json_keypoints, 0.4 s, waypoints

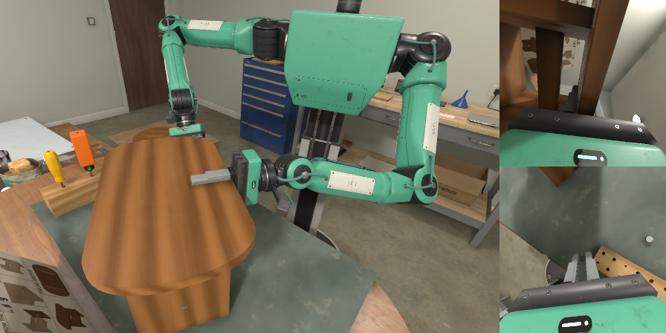R 399 -379 301, 32 35 -88, 36 -90 -23, 13. L 710 -154 471, 67 -74 0, 0 0 100, 18. Base. Camera 1054 76 772, -80 -29 -53, -38 92 6
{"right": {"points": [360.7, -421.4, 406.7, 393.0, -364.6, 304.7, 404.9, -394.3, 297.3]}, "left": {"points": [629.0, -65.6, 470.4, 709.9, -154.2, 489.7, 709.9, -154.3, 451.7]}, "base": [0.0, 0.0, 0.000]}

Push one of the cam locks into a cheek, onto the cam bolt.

{"right": {"points": [376.7, -430.1, 417.4, 431.7, -362.4, 333.8, 430.4, -386.7, 318.3]}, "left": {"points": [628.7, -65.7, 460.9, 709.0, -154.3, 475.0, 709.3, -154.9, 455.1]}, "base": [-0.1, -0.1, 0.000]}
